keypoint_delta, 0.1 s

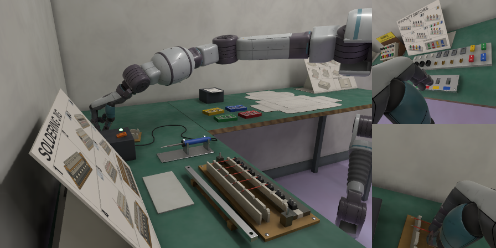R -346 332 933, -17 98 -2, -98 -17 9, 0, tips 21 49 153, 25 68 155, 9 54 89. L 443 141 330, 0 100 0, 52 0 85, 119, tips 22 14 152, 30 -130 154, 6 -130 154. Camera 1174, -1 32 95, 100 3 0

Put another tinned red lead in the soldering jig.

R501463499504500500496499501t500502500i500499499 L500500500
